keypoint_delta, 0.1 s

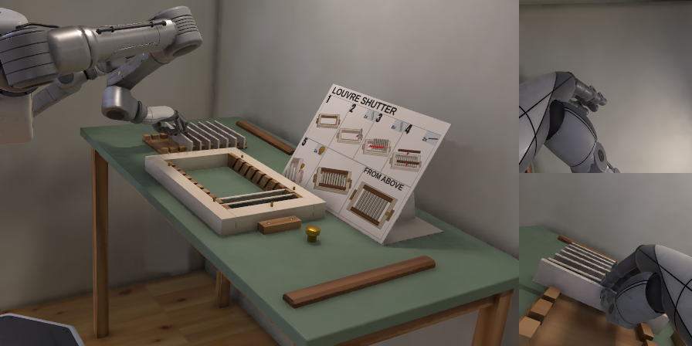R -227 546 1822, 30 87 39, 81 -45 37, 0, tips 22 66 122, 26 78 137, 7 77 137, -11 43 72. L -359 279 1902, 76 -56 -33, -45 -8 -89, 104, tips 9 10 133, 25 -112 135, 6 -113 135, -11 -113 131. Base. Camera 577, 3 33 94, 100 -8 0

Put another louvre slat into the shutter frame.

R504463495501501498502501496t504519484i499487497m499487496r500500501 L500500500500500500500500500
